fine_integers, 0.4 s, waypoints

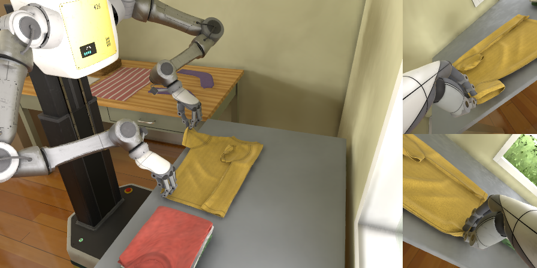R 493 -209 22, 0 0 -100, 100 0 0, 0, tips 18 46 132, 25 60 135, 7 60 135, -11 57 131. L 432 94 87, -3 0 -100, -100 0 3, 0, tips 18 -45 132, 25 -59 135, 6 -59 134, -11 -56 132. Base. Camera 964 -834 700, -39 76 -53, 90 43 -5
49324,-20919,2182,-22185,-22228,0,0,1790,4568,13236,2509,5986,13484,681,6042,13456,-1098,5717,13138,43153,9364,8658,22045,-22078,-342,0,1784,-4519,13213,2524,-5922,13460,628,-5881,13411,-1115,-5597,13162,0,0,0

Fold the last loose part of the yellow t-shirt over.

50036,-21183,4269,-22051,-22083,325,0,1890,5723,12845,2306,5180,13180,664,5745,13334,-1099,5660,13136,44075,9203,9826,21933,-21965,-581,13,1788,-5244,12916,2392,-5383,13230,626,-5791,13375,-1117,-5640,13162,1,-2,-1
